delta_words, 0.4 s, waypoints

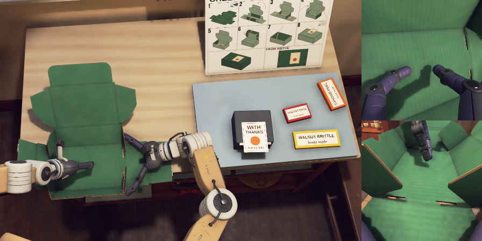R -188 1379 397, -94 31 -17, -17 1 99, 126, tips 0 -101 126, 0 105 127. L -306 1363 390, 35 87 35, 93 -35 -6, 33, tips 0 26 146, 0 -24 146. Base. Camera 1389, 1 93 37, 100 -1 0

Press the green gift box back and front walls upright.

R left 7 up 2 away 1 cw 5t500500500i500496503 L left 3 down 10 tipaway 0 open 35t500499500i500465503 B500500500
